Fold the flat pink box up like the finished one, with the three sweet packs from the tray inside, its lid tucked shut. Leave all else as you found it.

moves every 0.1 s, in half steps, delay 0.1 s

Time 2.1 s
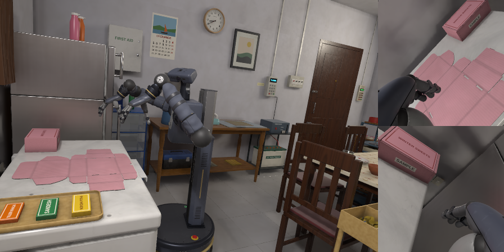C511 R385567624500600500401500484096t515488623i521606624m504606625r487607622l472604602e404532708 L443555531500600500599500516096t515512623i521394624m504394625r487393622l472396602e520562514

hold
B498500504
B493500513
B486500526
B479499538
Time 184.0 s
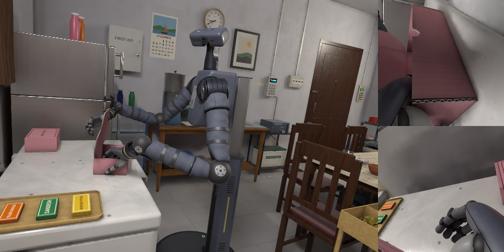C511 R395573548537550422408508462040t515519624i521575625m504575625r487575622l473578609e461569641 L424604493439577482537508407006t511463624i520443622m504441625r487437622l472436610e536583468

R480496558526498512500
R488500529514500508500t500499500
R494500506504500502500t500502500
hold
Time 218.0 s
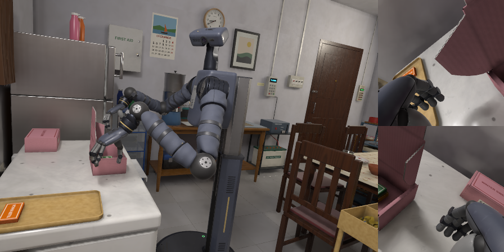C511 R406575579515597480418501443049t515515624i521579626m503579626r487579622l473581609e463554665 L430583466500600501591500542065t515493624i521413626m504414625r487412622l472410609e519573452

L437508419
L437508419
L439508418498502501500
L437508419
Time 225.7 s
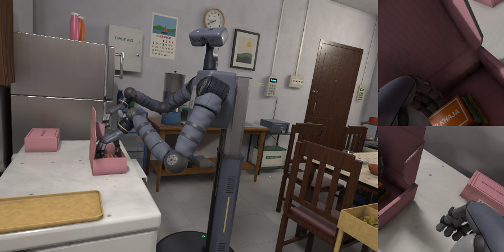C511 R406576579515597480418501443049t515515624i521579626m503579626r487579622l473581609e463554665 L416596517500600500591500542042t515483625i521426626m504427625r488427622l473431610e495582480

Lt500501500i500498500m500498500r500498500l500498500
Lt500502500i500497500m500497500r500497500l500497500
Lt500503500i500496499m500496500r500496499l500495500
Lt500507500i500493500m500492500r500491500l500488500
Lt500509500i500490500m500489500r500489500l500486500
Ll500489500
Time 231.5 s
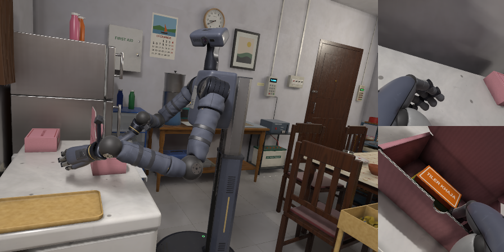C511 R428603537501600501416502446048t515515624i521577625m504579625r487579622l473581609e458570629 L402582474468541585589483541065t515494625i521413626m504413626r488413622l473411609e510583470

Ri502510501m499504502 L518508510
L516506511
Ri502511501 L517506513
L519506519
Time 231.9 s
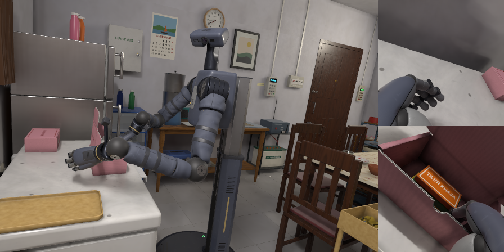C511 R428603537501600501416502446048t515515624i521577625m504579625r487579622l473581609e458570629 L407583476468541585589483541063t515491625i521413626m504413626r488413622l473411609e515585472

L517506523t500505499
Ri503512501 L510504515t500507499
L503504508t500510500
Ri503513501 L497504502t499511500
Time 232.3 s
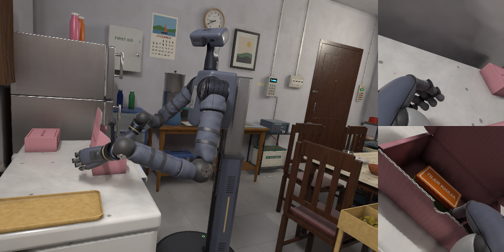C511 R428603537501600501416502446048t515515624i521577625m504579625r487579622l473581609e458570629 L411583480468541585589483541059t515487624i521413626m504413626r488413622l473411609e519587474

Lt499511500
Lt500510499
Ri503514500 Lt500509499
Rm498503501
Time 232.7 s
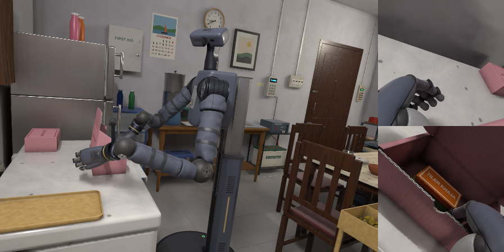C511 R429603537501600501416502446048t515515624i521577626m504579625r487579622l473581609e458570629 L411583480468541586590483541065t515493624i521413626m504413626r488413622l473411609e520587474

hold
hold
Ri502508500 L499500517t500504500
Ri501506501m500504502 L501496532t500503500
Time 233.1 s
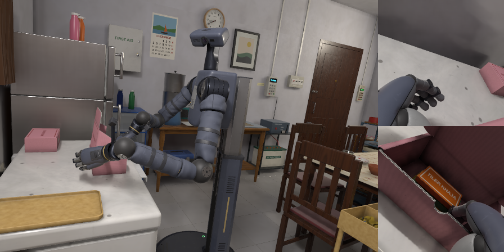C511 R429603536501600501416501446051t515515624i522584625m503578625r487579622l473581609e458570629 L411584480469541586590483541068t515496624i521413626m504413626r488413622l473411609e520587474

Ri501503501 L501484535498500501500t501502500
Ri500501501 L498472530498500504500t501501500
Ri500499501 L494468525499500506500t502500501
Ri500498500 L489466521499500506500t502499501
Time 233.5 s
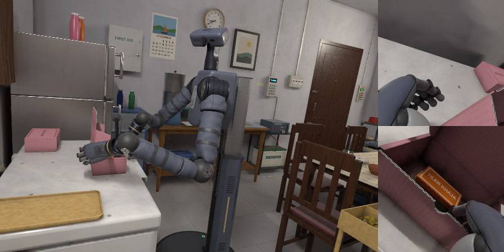C511 R429603536501600501416501446053t515515624i522586626m503578625r487579622l473581609e458570629 L412580487468542585590485541070t514498624i521413626m504413626r488413622l473411609e521588477

Ri500497500m501505501 L487464520497500507500t502497501e483500511
Ri499495500 L484466520497500507500t503497500
Ri499494501 L478470518497500507500t503496500
Ri499493501 L474476514498498504500
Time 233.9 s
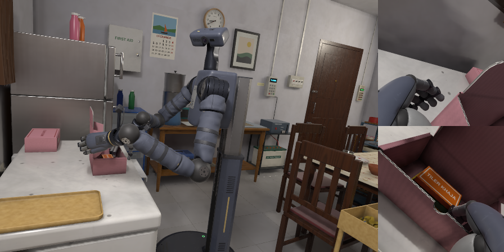C511 R428603536501600501416501446052t515515624i523585625m504578625r487579622l473581609e458570629 L410571492466542584591490541068t514496625i521413626m504413626r488413622l473411609e518588478

Ri499492500m501505502 L471478511498498504500t503497500
Ri499491500 L470482509498500504500
Ri499490500 L480490506499500503500t502497500
Ri498489500 L491500501
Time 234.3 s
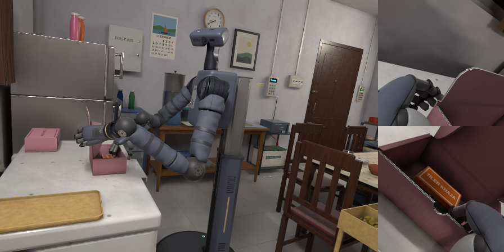C511 R428603536501600500416501446052t515515624i522584626m504578625r487579622l473581609e458570629 L405566495464542583591495541066t515494624i521413626m504413626r488413622l473411609e512587479

Ri498489499
Ri498488499
Ri498487499
Ri499488499
Ri499489499m500506501 L496502500
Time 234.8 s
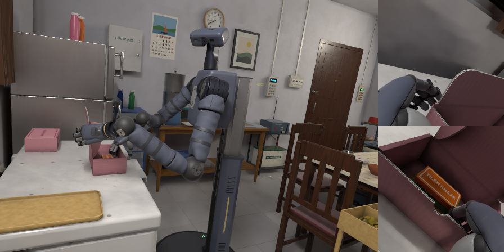C511 R428603536501600500416501446050t515515624i521580625m504578625r487579622l473581609e458570628 L405566495464542583591495542065t516494624i521413626m504413626r488413622l473411609e511587479

hold
Rm500506502
Ri500492500
Ri501494500
Lt500498500
Rt500505500i501495500m500497501r500495500l500495500 Lt500499500i500504500m500505500r500505500l500506500
Ri501497500m499496500 L497502502
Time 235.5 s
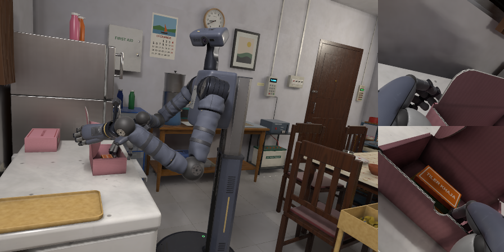C511 R428603536501600501416501446048t515515624i520576625m505579625r487579622l473581609e458570628 L405565495464542583591495542065t516493624i521413626m504413626r488413622l473411609e511587479

Rt500505500m499495500 L498502504i500504500m500505500r500505500l500505500
Rt500501500i501500500m499500500l500498500 L500504504498500501500i500504500m500505500r500505500l500506500
Rt500507499i500497500m500499500 L502502506499500503500i500505500m500505500r500505500l500506500
Rt501515497i500492500m500496500 L502502506i500505500m500506500r500505500l500506500
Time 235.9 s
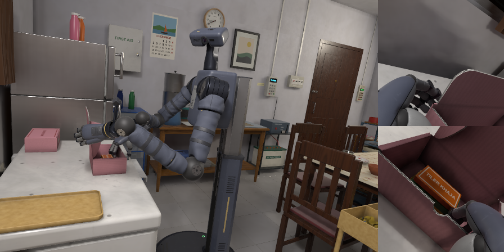C511 R428604536501600501416501446041t515520624i521575624m504577625r487574622l473576609e458570628 L405566495464542583591496542060t515493624i521418626m504419626r488419622l473418609e512587479

Rt502521495i500488499m500494500 L500502504i500505500m500506500r500505500l500506500
Rt501515496i500488499m500493500 L499502503498500501500i500505500m500506500r500505500l500505500
Rt499487503i501499501m500500501 L500502504i500506500m500506500r500505500l500505500
Rm500502501 L500502504i500506500m500506500r500506500l500505500
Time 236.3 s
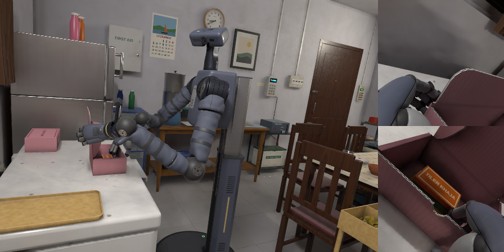C511 R428604536501600501416501446019t517539620i521573624m504572624r487574622l473576609e458570628 L406566496463542583591497542052t515493624i521424626m504427626r488425622l473426609e513587480

Rt499484503 L500502504i500506500m500506500r500506500l500505500
L500502504499500503500i500506500m500506500r500506500l500505500
R506510506507500496500 L500502504i500506500m500506500r500506500l500505500
R508476505505500497500i500497501m499501501e486488497 L499502503i500506500m500506500r500506500l500504500
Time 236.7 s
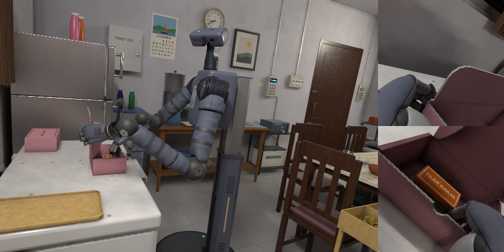C511 R428604536501600501416502446038t515521624i521575625m504573625r487574622l473576609e458570628 L406566497463542583591498542045t515493624i521432626m504434626r488433622l473432609e514588481

R506442498501500502500e477480493 L500502504i500506500m500501500r500506500l500504500
R502418496498500504500 L503500505498500501500t499499500i500506499m500500499r500506500l500504500
R504414495496500505500i500500499 L505500504r500506500l500504500
R505412492493500507500m501499499 L505500504499500503500t501484499i499505498m500505498r500502499l500505500
